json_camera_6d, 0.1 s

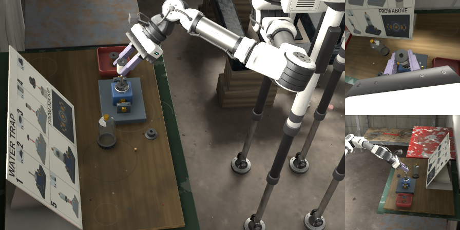R -146 -136 1634, -70 68 24, -49 -69 53, 28. Base. Camera 1338, 7 -64 -76
{"arm": {"position": [-0.146, -0.136, 1.634], "rotation": [-0.522, -0.257, -0.813, -0.488, -0.691, 0.532], "gripper": 0.028}, "base": [0.000, 0.000, 0.000]}

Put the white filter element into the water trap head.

{"arm": {"position": [-0.147, -0.127, 1.644], "rotation": [-0.522, -0.257, -0.813, -0.489, -0.691, 0.532], "gripper": 0.016}, "base": [0.000, 0.000, 0.000]}
